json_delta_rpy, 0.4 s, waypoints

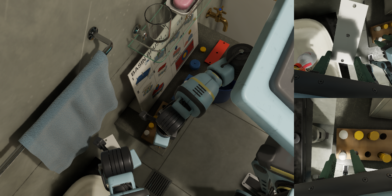R 501 170 26, 20 7 -98, 34 -94 0, 36. L 506 355 174, 15 -7 -99, -42 -91 0, 57. Base. Camera 276 448 1101, 30 -33 -90, -82 -58 -6

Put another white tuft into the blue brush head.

{"right": {"position": {"x": -0.2, "y": 0.0, "z": 0.2}, "grip": 0.16}, "left": {"position": {"x": 0.0, "y": -0.1, "z": 0.3}, "grip": 0.43}, "base": {"forward": 0.0, "left": -0.1, "turn_left": 0.0}}
